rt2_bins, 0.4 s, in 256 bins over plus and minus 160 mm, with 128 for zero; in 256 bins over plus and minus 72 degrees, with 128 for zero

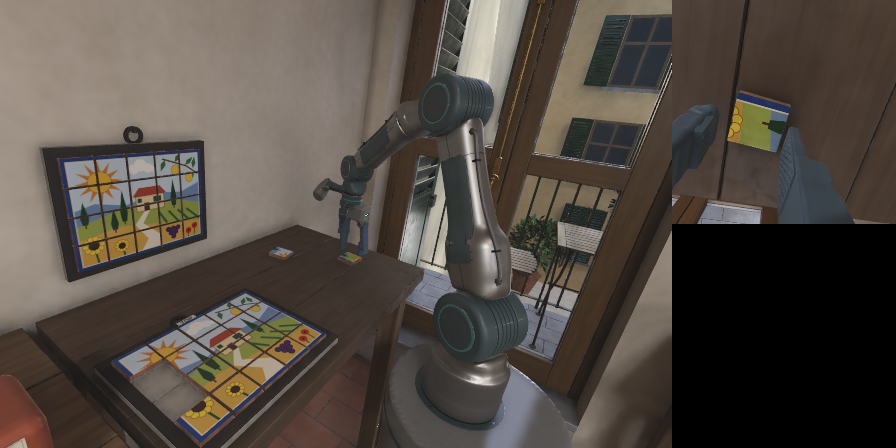R 462 -272 901, 5 -1 -100, 99 -11 5, 60. Base. Camera 27 610 1332, 44 -83 -35, -86 -50 10

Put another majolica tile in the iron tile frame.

0 129 130 128 128 128 128 84 128 128 128
